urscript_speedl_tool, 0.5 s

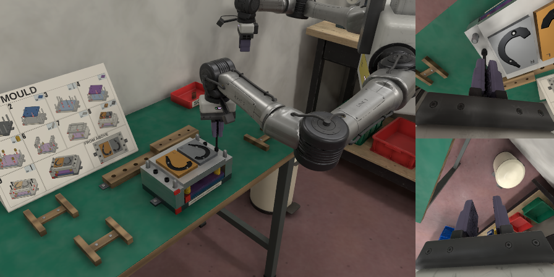R 151 567 1498, 0 100 -1, -4 1 100, 28. L 30 597 923, 1 100 -2, -100 0 -8, 6. Base. Camera 754, 0 56 83, 100 -1 0

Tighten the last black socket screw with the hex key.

speedl(in_tool([0.000, 0.000, 0.000, 0.00, 0.00, 0.00]), a=5) # right
rq_move(180) # right
speedl(in_tool([-0.003, 0.005, 0.000, -0.06, 0.02, 2.10]), a=5) # left
rq_move(255) # left
set_base([0.000, 0.000, 0.000])
